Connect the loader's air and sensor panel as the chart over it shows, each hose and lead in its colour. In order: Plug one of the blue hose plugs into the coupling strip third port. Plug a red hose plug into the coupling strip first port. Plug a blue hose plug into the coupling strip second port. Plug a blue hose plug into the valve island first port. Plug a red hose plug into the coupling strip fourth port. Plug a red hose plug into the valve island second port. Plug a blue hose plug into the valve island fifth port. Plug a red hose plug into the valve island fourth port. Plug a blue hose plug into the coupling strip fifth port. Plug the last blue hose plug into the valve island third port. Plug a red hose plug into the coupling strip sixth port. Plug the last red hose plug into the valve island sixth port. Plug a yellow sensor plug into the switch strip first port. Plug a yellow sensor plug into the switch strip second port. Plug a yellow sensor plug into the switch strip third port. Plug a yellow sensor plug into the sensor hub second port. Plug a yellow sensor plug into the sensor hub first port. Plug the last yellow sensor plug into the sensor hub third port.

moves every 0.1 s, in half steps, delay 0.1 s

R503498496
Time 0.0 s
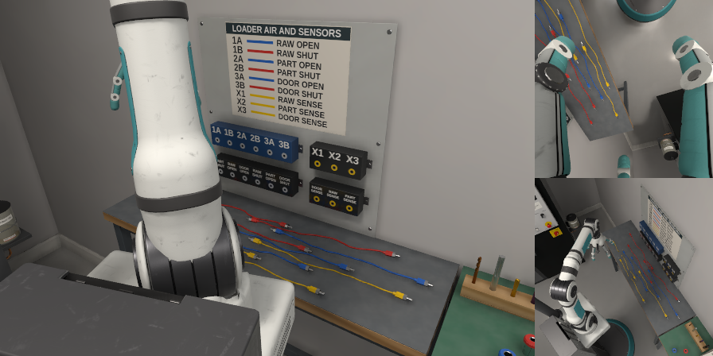C527 R438557464500600500404500529158t500410647i585472647m553573647r447573647l415472647e469487367

Rt500508503i496502502m498497502r503497502l504502502
Rt500537510i482508507m488484507r512485507l518508507
Rt500568507i461516510m475467510r526467510l538517510
Rt500589489i451519507m468457507r533459507l548521507
Rt500575476i456517502m472462502r529463502l544519501
Rt500543479i473510499m483477499r518477499l527511499
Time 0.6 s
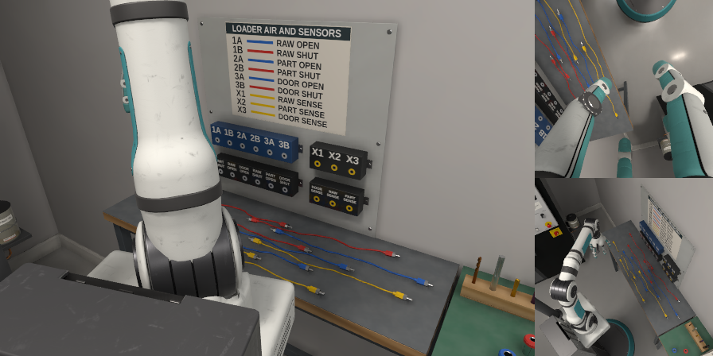C527 R438557464500600500404500529049t500494650i545489657m527537657r475539657l455490657e469487367

Ri492504499m495493499r505493499l507503500
Rt500505496i498501499m499498499r502498499l502501499
Rt500497502i495500491m495492491r505492491l506500491
Rt500488508i493499475m497495474r502494475l512499474
Rt500484510i499496459m499498459r497500458l503495459
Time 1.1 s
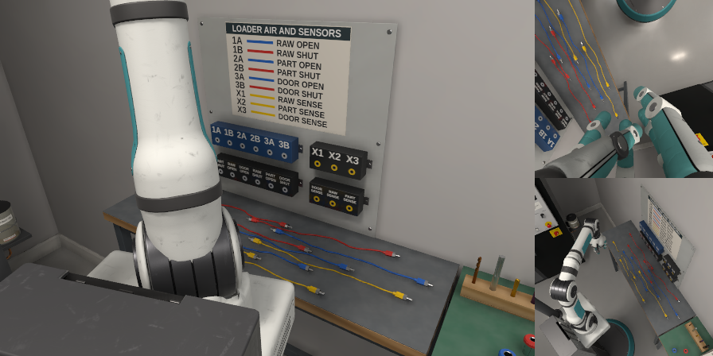C527 R438557464500600500404500529021t500518636i520496645m511515645r490516646l481498645e469487367

Rt500480512i506495464m505507464r495505465l495494466
Rt500485509l490495479
Rt500493504i504499493m502505494r498503492
Ri502499497m501503497r499503497
Rr499502497l499499499
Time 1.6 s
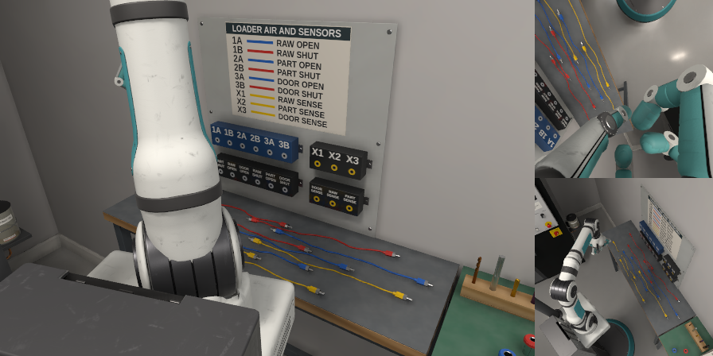C527 R438557464500600500404500529019t500500647i525492609m515521610r485521610l475492609e469487367

R502492498
R502480498e500482502
R503464496e500464500
R503452496e500456500
R501448496e500458500
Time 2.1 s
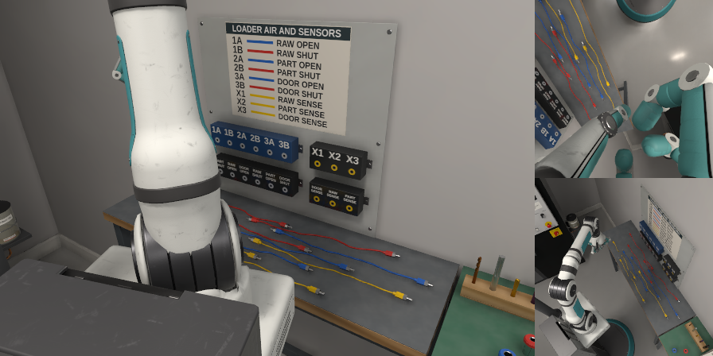C527 R438551464500600500404500529020t500500647i525491608m515522608r484522608l475491609e469481367

R500450498e500460502
R502460498e500460502
R502476498e500462502
R503490496
hold
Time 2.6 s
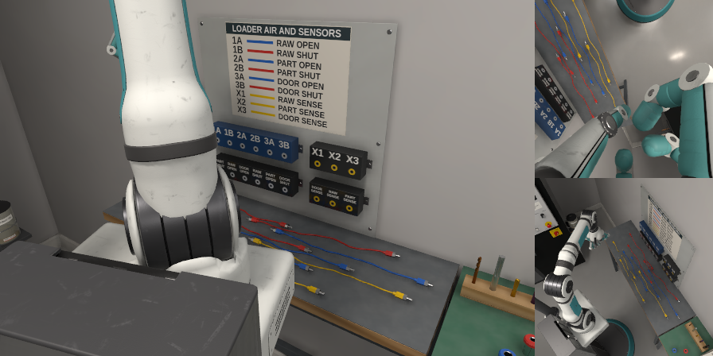C527 R438541464500600500404500529020t500500647i525491608m515522608r484522608l475491609e469471367

hold
hold
hold
B501501499
B503507497
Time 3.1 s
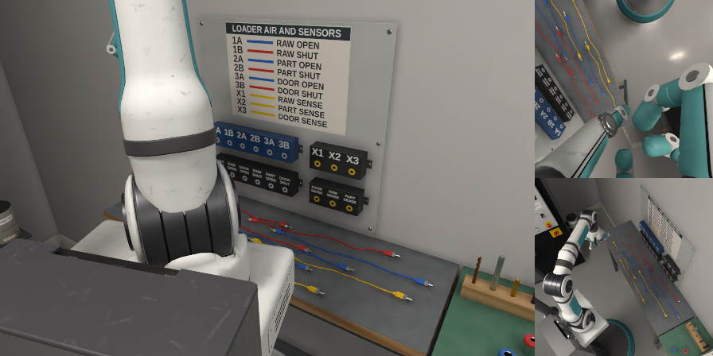C527 R438541464500600500404500529020t500500647i525491608m515522608r484522608l475491609e469472367

B507516492
B512525487
B517533484
B521541480
B524547476
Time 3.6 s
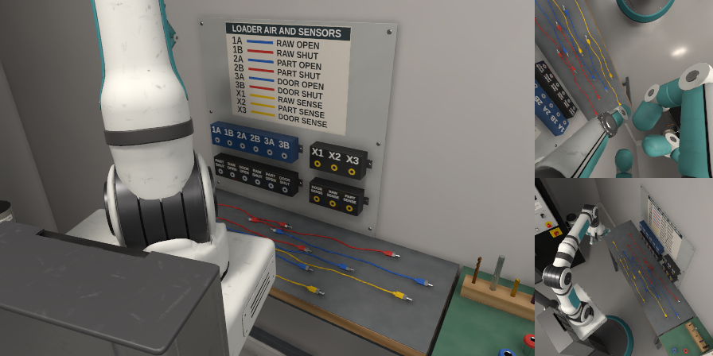C527 R433541477500600500406500534020t500500647i525491608m515522608r484522608l475491609e458472379

B527552474
B529556472
B530558471
B530559471
B530558471
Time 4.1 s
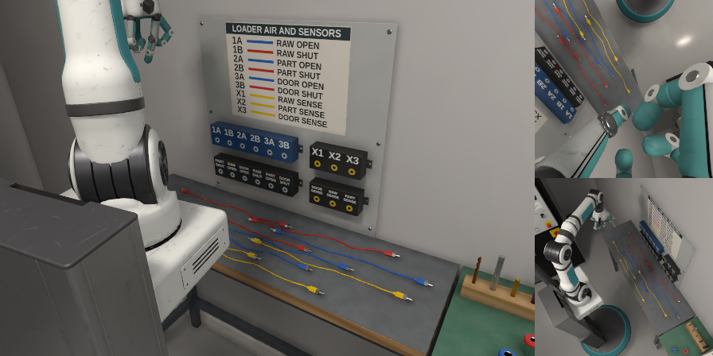C527 R423541506500600500410500544020t500500647i525491608m515522608r484522608l475491609e438472405

B529556471
B527552473
B524547476
B521541479
B517535483
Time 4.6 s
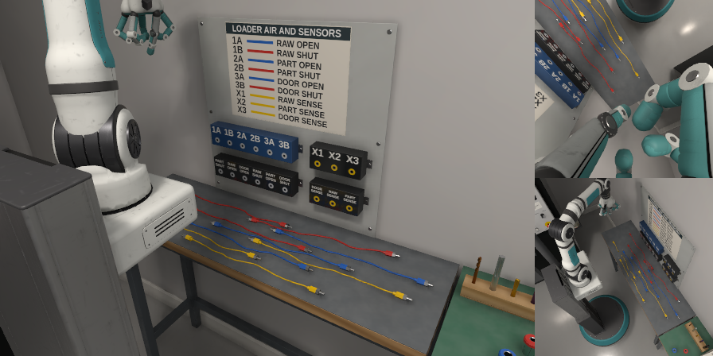C527 R418541534500600500415500553020t500500647i525491608m515522608r484522608l475491609e423472429

B513527487
B508517491
B504508496
hold
hold
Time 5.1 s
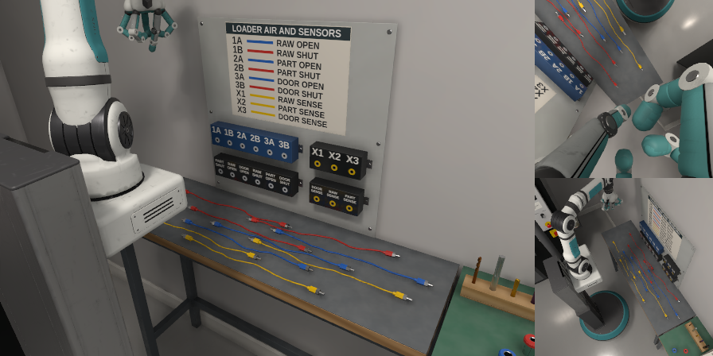C527 R417541539500600500416500555020t500500647i525491608m515522608r484522608l475491609e419472436

hold
hold
hold
R500498498
hold
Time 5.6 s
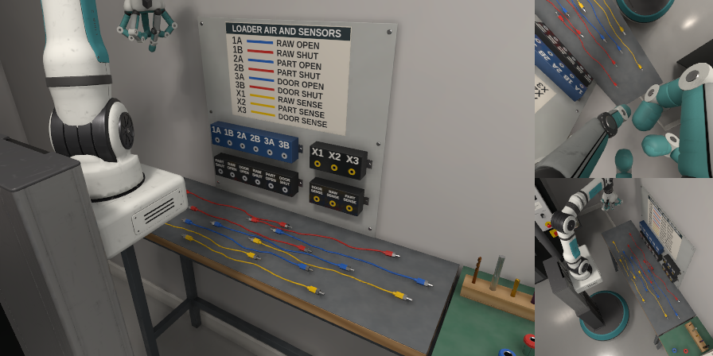C527 R417541539500600500416500555020t500500647i525491608m515522608r484522608l475491609e419472437

hold
Rt500487504r504494502l507503502
Rt500486505
Rt500485504r498503506l507503502
Rt500485503r496506507l507502502
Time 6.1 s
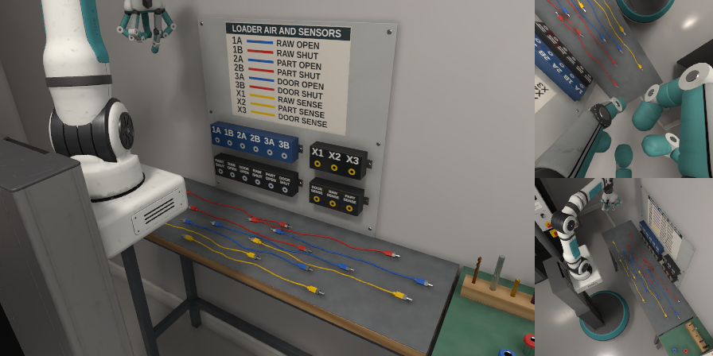C527 R417541539500600500416500555026t500487651i525491608m515522608r486518611l481494611e419472437

Rt500485502r495507507l507502501
Rt500485502r497504506l507502501
Rt500485501r498503505l507502501
Rt500485500r498502505l507502501
Rt500485499r498502505l507502500
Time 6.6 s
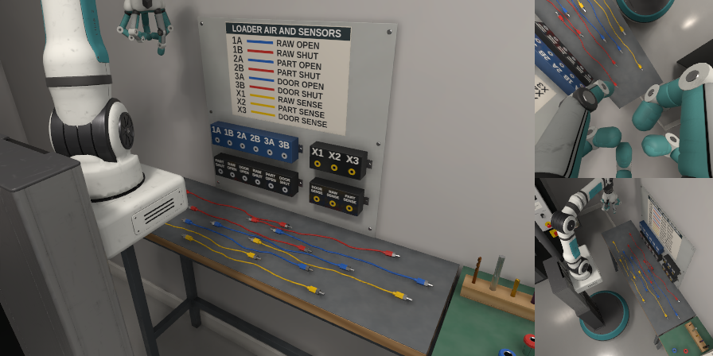C527 R417541539500600500416500555050t500460654i525491608m515522608r481526622l492497614e419472437

Rt500485498r498502505l507503500
Rt500485498r498503505l507503500
Rt500486497r498503505l507502500
Rt500486496r498503505l508502497
Rt500492496r498503504l508502495
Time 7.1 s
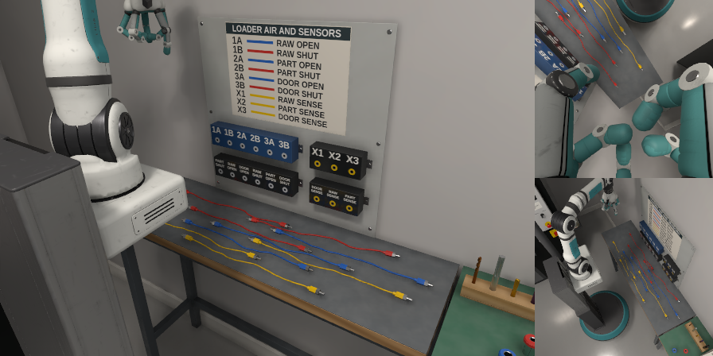C527 R417541539500600500416500555068t500439650i525491608m515522608r478530629l502500614e419472437

R501498494t500499497r498503504l508503494
Rt500505498r498503504l507503493
Rt500507498r498503504l507502492
Rr498504504l507502491
R503498496r498504504l506502491
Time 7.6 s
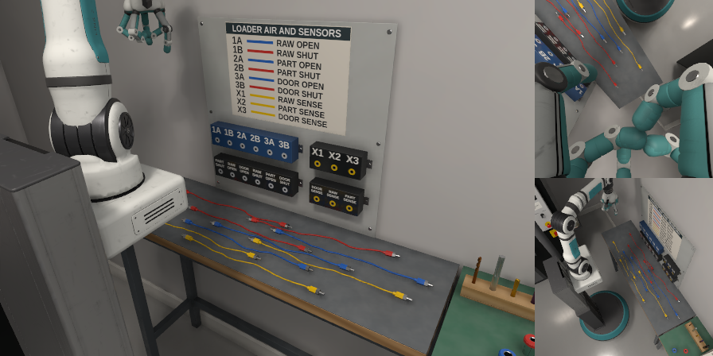C527 R417541539500600500416500555069t500443646i525491608m515522608r474535636l513504603e419472437

Rr497504504l506502491
Rr497504503l505502493
R504504499500502500500r497504503
R510512501502508498500r497504503
R517522507502512498500r497504503
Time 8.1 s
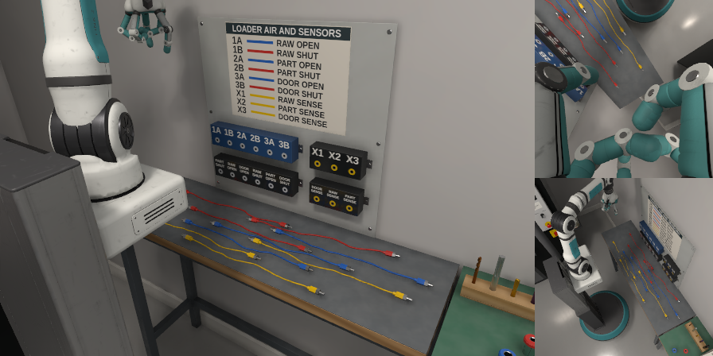C527 R418543540501600501419500558075t500443646i525491608m515522608r469543642l520507594e419472437

R523532509502518498500r497504503
R530542513503522496500r497504503
R538552514505526497500r497504502
R542560514505532495500r496505502
R549568513507536495500r496505502
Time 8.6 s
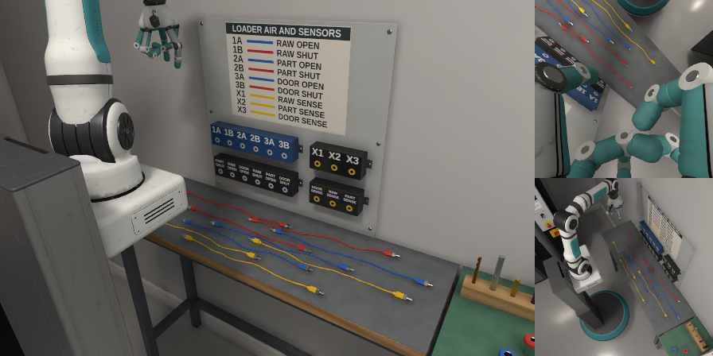C527 R428558544505600503436501577080t500443646i525491608m515522608r464550646l520507593e420473442

R553578512507538495500r496505502
R559584509507542495500r496505501
R562590503509544495500r496505501
R565594497511546496500r496505501
R568598492511550496500r497505501
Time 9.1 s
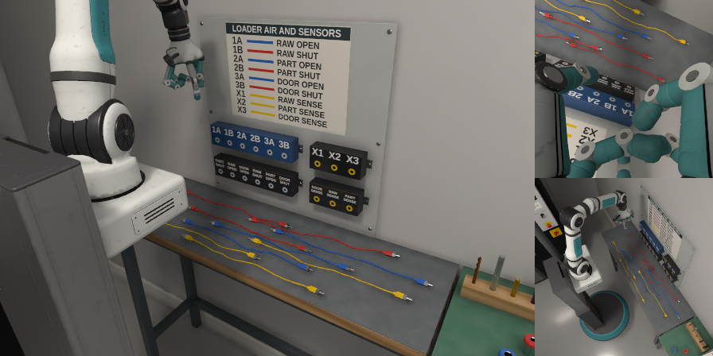C527 R443580547510599507469497595087t500443646i525491608m515522608r458557648l520507593e423475451

R567604484512552498500r497505500
R564606475512552498500r496505500
R563608469514552498500r496505500
R558608464516550500500r497505500
R550604463518548503500r497505500
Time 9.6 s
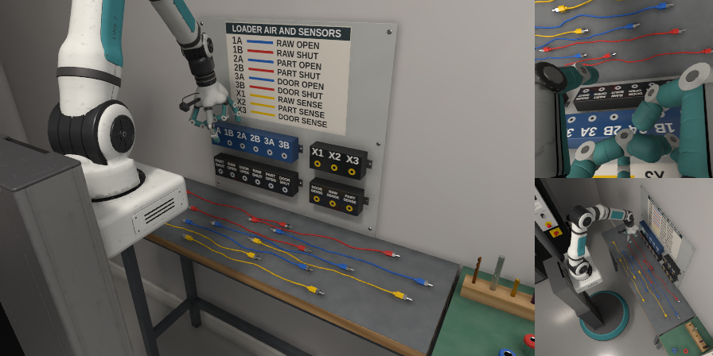C527 R461610541515598512518485597093t500443646i525491608m515522608r453565648l520507593e431480461

R539596469522544503500r496505499
R528588476524536503500r496505499
R517578482525530506500r497504499
R508568487525524508500
R499562490525522510500
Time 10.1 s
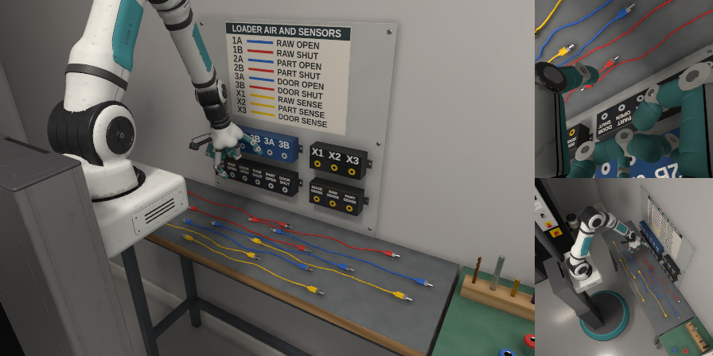C527 R468634536516595527550469581099t500443646i525491608m515522608r447572647l520507593e439487470

R494556489526520514500
R490550486526520516500
R484544484524518518500
R478538483524518518500
R476532482521516519500
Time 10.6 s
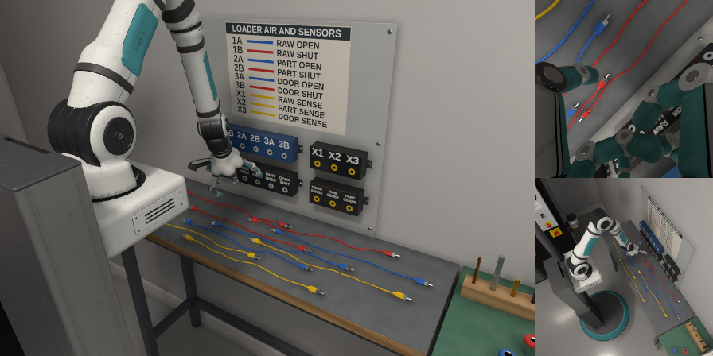C527 R463649534508588548571462559100t500443646i525491608m515522608r447573647l520507593e446495478

R474526482519516521500
R472522482519514523500
R472518482517514521500
R474512482515514520500
R476508482515512520500
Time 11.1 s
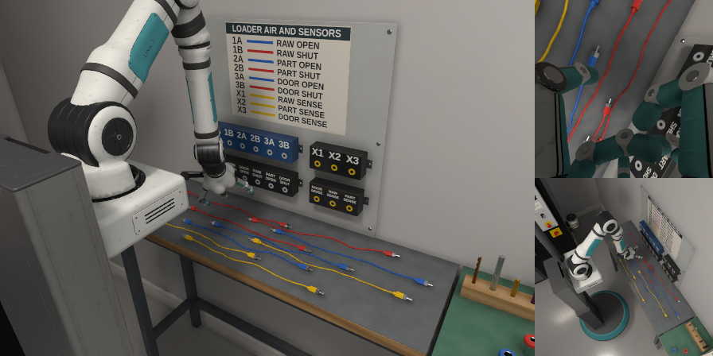C527 R456654530499581559584468544100t500443646i525491608m515522608r447573647l520507593e451502482

R480506485514508518500
R482504485510508516500
R484500487508508513500
R487500490506506511500
R491500493505504509500
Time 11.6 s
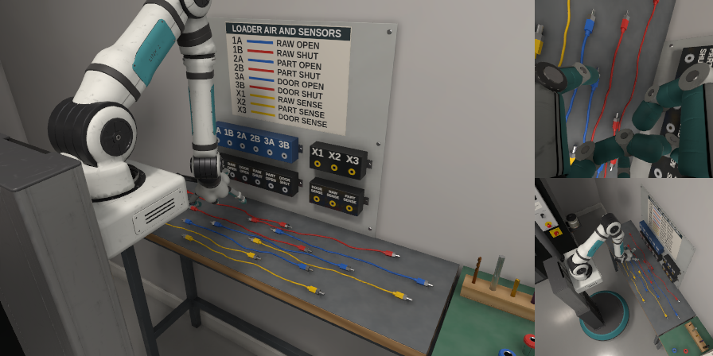C527 R451655527493574567592478534100t500443646i525491608m515522608r447573647l520507593e455507484

R495498493
hold
R500498498502500500500
R500500498
hold
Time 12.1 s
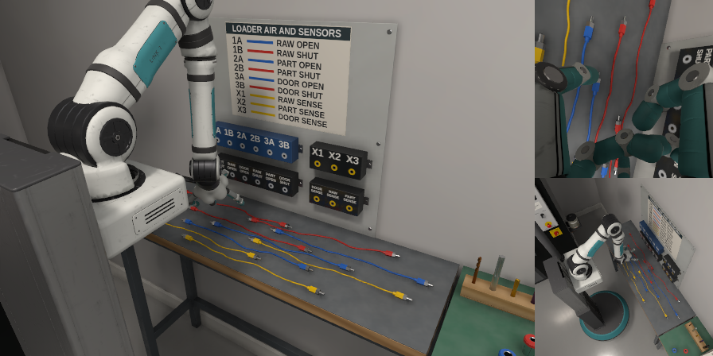C527 R450655527492573568592479533100t500443646i525491608m515522608r447573647l520507593e455507484

Rt500495501i496502502r501498500
Rt500520500i493503502r504494502
Rt500513505i493502502r512484505
Rt500514504i493502502r512484505
Rt500516501i493502502r512484503
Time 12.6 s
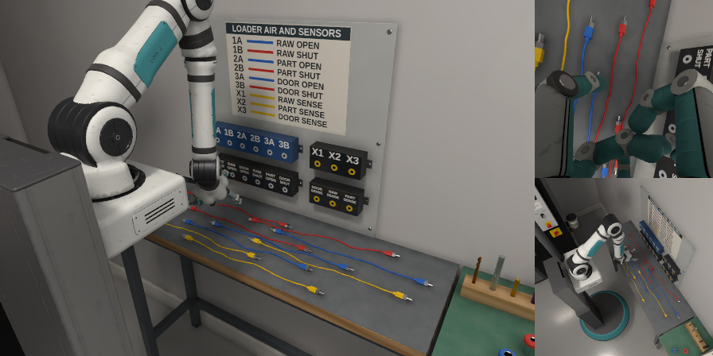C527 R450655527492573568592479533080t500456650i518494611m515522608r457559651l520507593e455508484

Rt500520498i493502501r512484502
Rt500522496i493503501r512484501
Rt500516496i493503501r511484499
Ri493503501r510485499
Ri493502500r509487498
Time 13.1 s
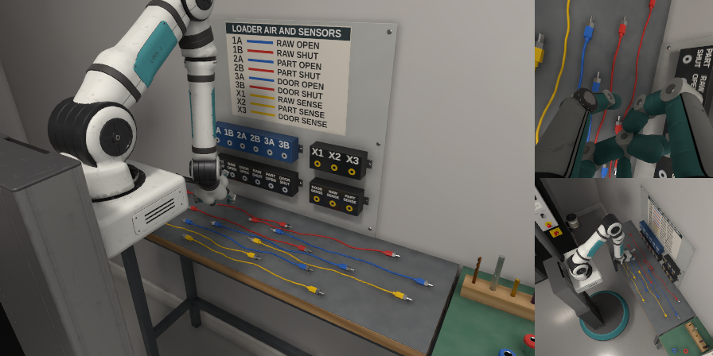C527 R450655527492573568592479533042t500484646i510497617m515522608r474536652l520507593e455508484

Ri493502500r508489499
Ri493502500r508489498
Ri493503500r508489498l500499500
Ri493503500r508489497
R509498495500496500500i493503499r508489497
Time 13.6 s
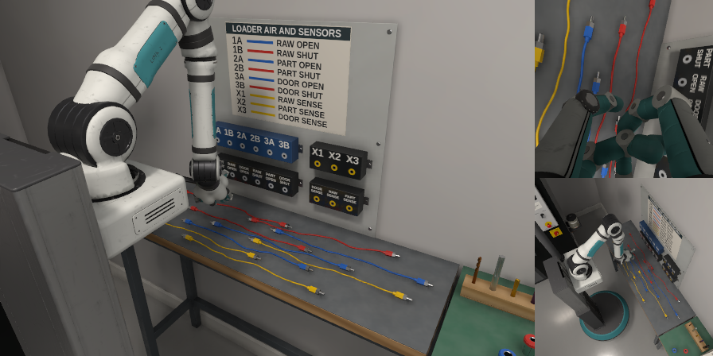C527 R450655527492573568592479533027t500485645i502499620m515522608r486519649l520507592e455508484

R523500493500492500500i493503499r506493497
R546504493500486500500i493502499
R564508489502478500500i493502499
R581514486502472502500i493502498
R589520483502468502500i493502498
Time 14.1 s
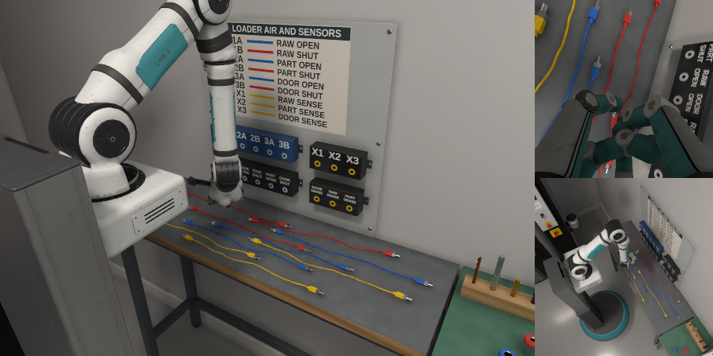C527 R464657525481572566585479548021t500485645i493502620m515522608r492512647l520507592e470511476

R592526481502466500500i493502498
R590532481502466500500i494502498
R589536483504466501500
R587536483504466503500
R583536484502468502500
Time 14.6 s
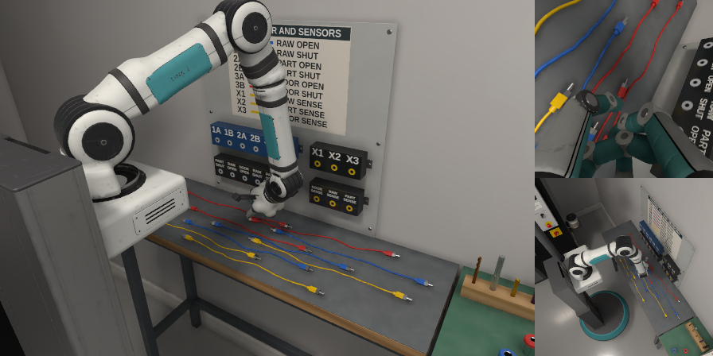C527 R491667521457570558564478574021t500486645i487504620m515522608r492512647l520507592e488526467

R579538483502468500500
R573538484502468500500
R565534485502470502500
R548526489500478500500
R529518492500486500500
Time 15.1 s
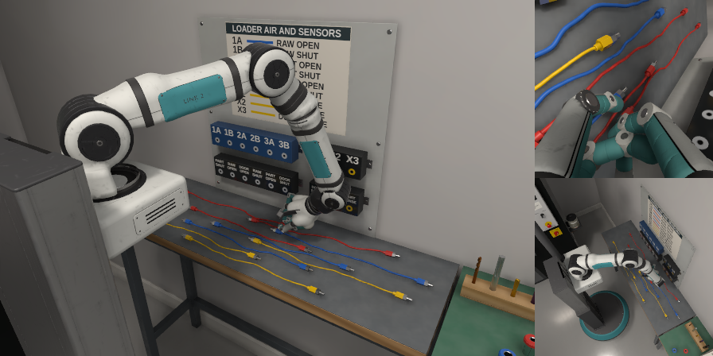C527 R508676517443568546544478587021t500486645i487504620m515522608r492512647l520507592e497546463

R513508496
R502502498500498498500
hold
R498496500
hold
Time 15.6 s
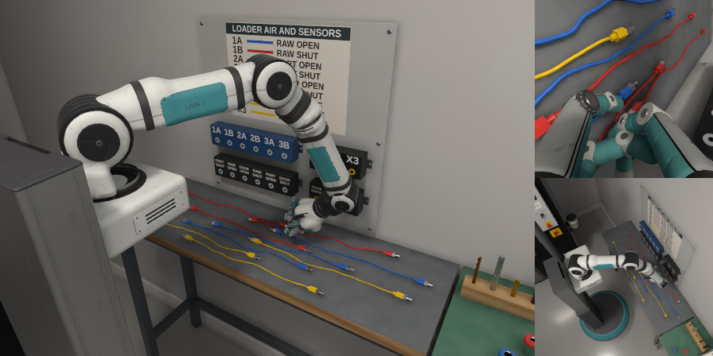C527 R510678516442568544541477588021t500486645i487504620m515522608r492512647l520507592e497549463

hold
hold
R496498501
hold
hold
hold
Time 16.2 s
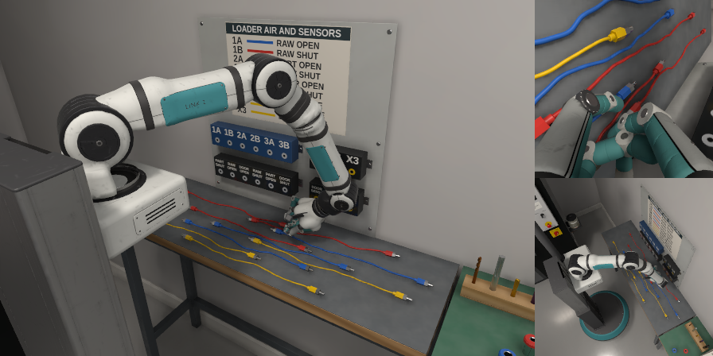C527 R509677517442568544541477588021t500486645i487504620m515522608r492512647l520507592e497549463

R489512506500498500500
R482524514500496500500
R479528517500496500500
R482526514
R484518510
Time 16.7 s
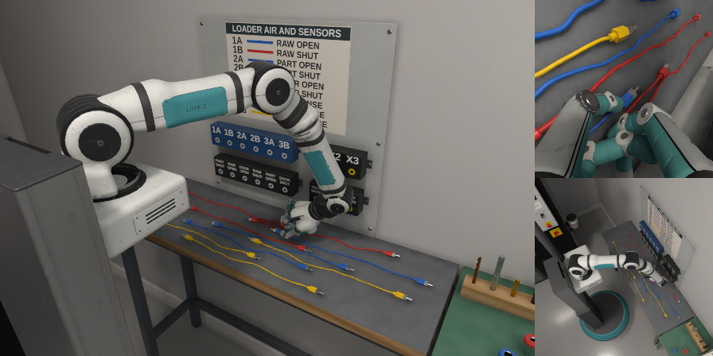C527 R505684520441568543539478589021t500486645i487504620m515522608r492512647l520507592e496554466

R491510505
R496504501
hold
hold
Rr499499501
Rt500509500r504493499
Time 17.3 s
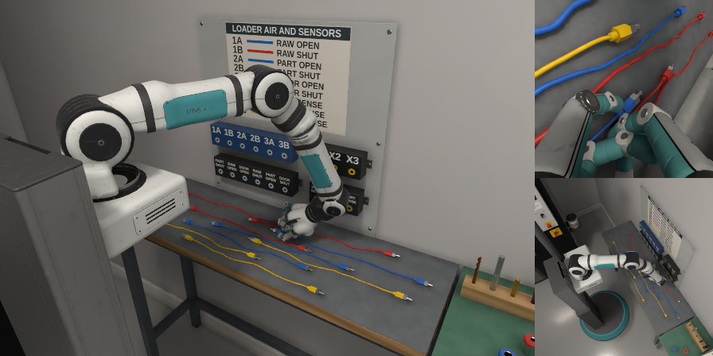C527 R504685521441568543539478589020t500486645i487504620m515522608r492511647l520507592e495555467

Rr503492499
Rt500509499r503492499
Rt500512494r503492498
Rt500515490r504489496
Rt500513492r506485492
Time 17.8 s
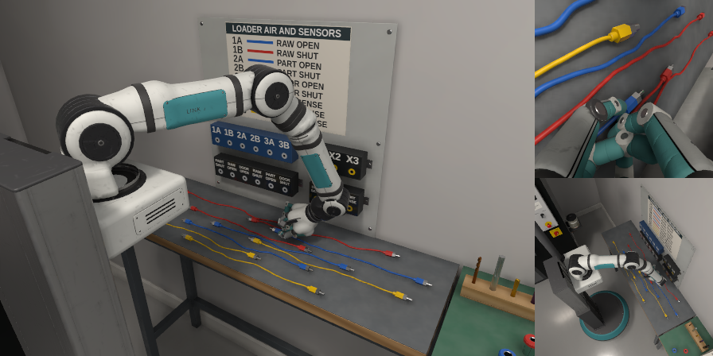C527 R504685521441568543539478589014t500493646i487504620m515522608r495510649l520507592e495555467

Rt500510493r505484490
Rt500507494r504484491
Rt500505495
hold
hold
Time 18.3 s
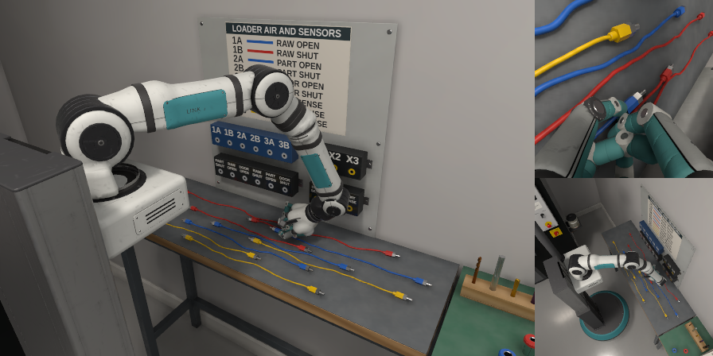C527 R504685521441568543539478589014t500492645i487504620m515522608r495509648l520507592e495555467

R498490498
R494478499
R488464500500508500500
R476456500500516500500
R464452501498524498500
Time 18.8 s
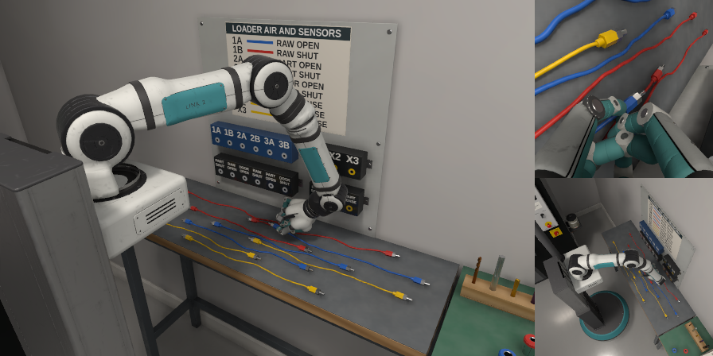C527 R502678521444568546544478587014t500491645i487504620m515522608r494507648l520507592e494546467

R453452501496532497500
R447454502496536497500
R447454502498536498500
R449456505498536498500
R450462507496536497500
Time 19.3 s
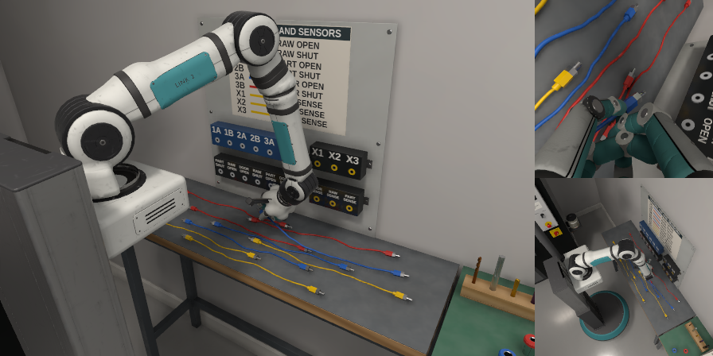C527 R488665523466572561572478566014t500491645i487504620m515522608r494507648l520507592e486524468

R454468511496538499500
R457472518496538499500
R460474522496536499500
R460476522496536499500
R460476522496538499500
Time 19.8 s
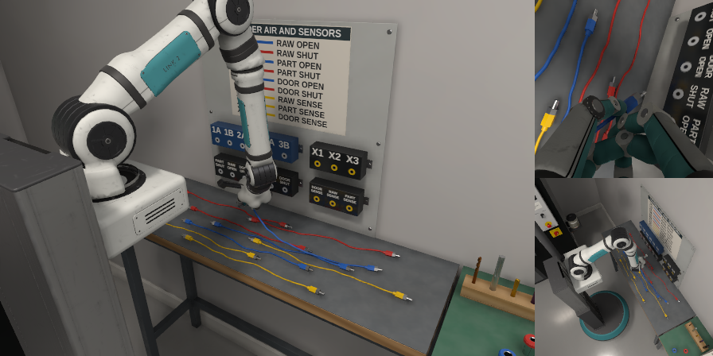C527 R478659528487574565589480540014t500491645i487504620m515522608r494507648l520507592e473512474

R462476523496538499500
R464478523498538500500
R464480525498538500500
R466484527496538499500
R467490530496538499500
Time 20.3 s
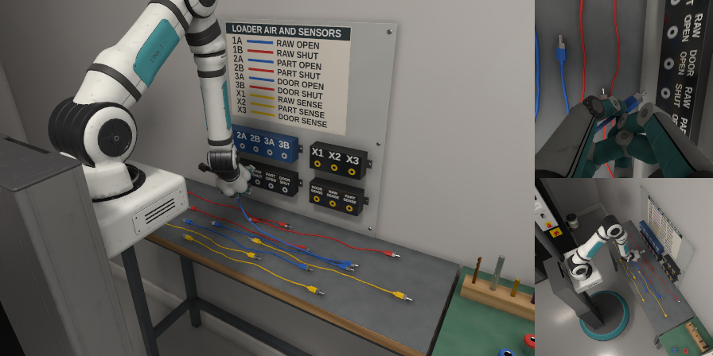C527 R467653537513577562598481503014t500491645i487504620m515522608r494507648l520507592e454505483

R471496534496538501500
R472498536496538501500
R474500537496538501500
R476502537496536501500
R484504538498530502500
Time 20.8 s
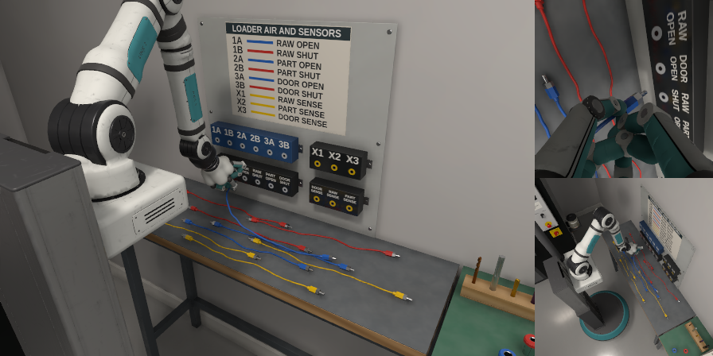C527 R460654547532580551594482470014t500491645i487504620m515522608r494507648l520507592e436505490

R496510540498524500500
R511514538500514500500
R519516535500506500500
R521512525
R514508516
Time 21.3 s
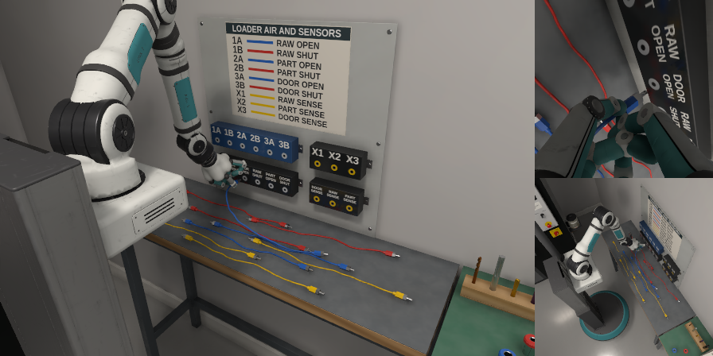C527 R463658556536580547591481462014t500491645i487504620m515522608r494507648l520507592e434511495

hold
hold
hold
hold
hold
hold
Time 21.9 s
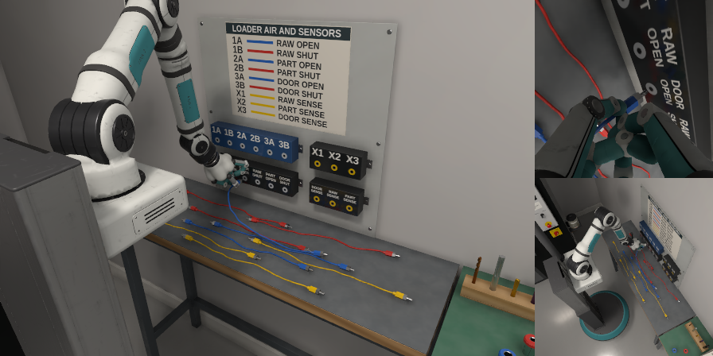C527 R464659558536580547591481462014t500491645i487504620m515522608r494507648l520507592e434512495

R503498496
hold
R503498496
hold
hold
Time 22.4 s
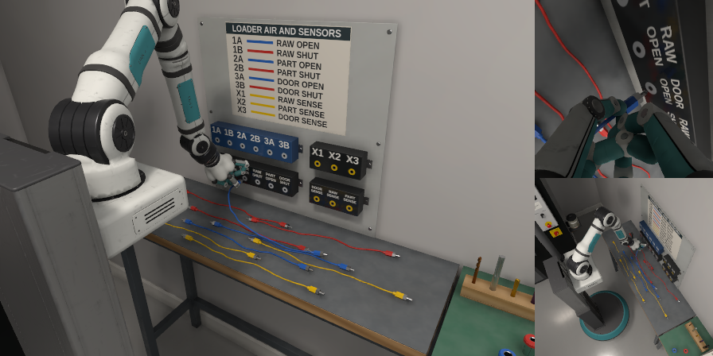C527 R464659557536580547591481462014t500491645i487504620m515522608r494507648l520507592e435512495

hold
R504496501500496502500
R510496503498492502500
R510496503
R506498501
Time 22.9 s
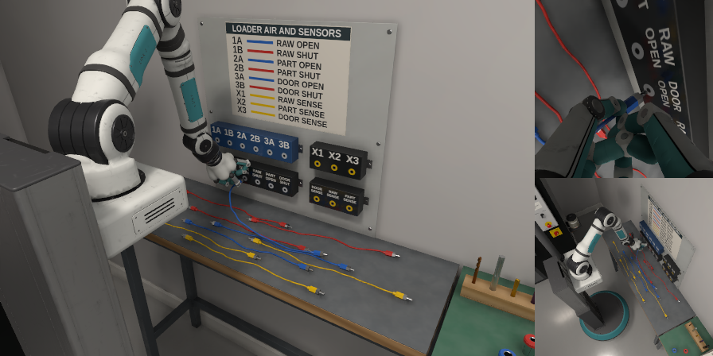C527 R465658558534581548592482465014t500491645i487504620m515522608r494507648l520507592e436512495

R504498503
R504498503
R504498501
R502498500
R502496500
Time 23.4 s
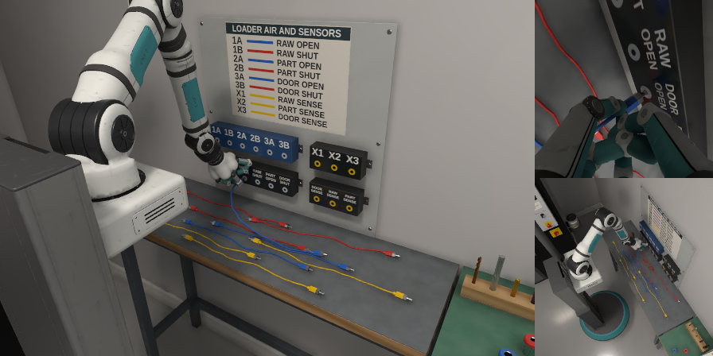C527 R466659560534581548592482465014t500491645i487504620m515522608r493507648l520507592e437512495

hold
R502498498
hold
R502498498
R507496505
